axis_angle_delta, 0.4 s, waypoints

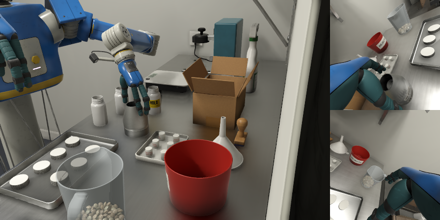R 584 -192 289, 0 0 -100, 100 0 0, 96, tips 15 -12 123, 21 106 124, 4 106 125. L 531 151 91, 0 0 -100, -98 21 0, 96, tips 15 12 123, 23 -103 125, 7 -106 125. Camera 1174 -379 454, -63 65 -42, 73 68 -4

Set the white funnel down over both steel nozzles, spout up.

right position: 0.0 0.0 0.0; rotation: 0.20 -0.98 0.01 0.1
left position: 2.9 0.4 8.1; rotation: 0.22 -0.41 0.89 1.9; thumb: 0.0 -0.1 0.0; index: 0.1 -0.3 -0.1; middle: 0.0 0.0 0.0
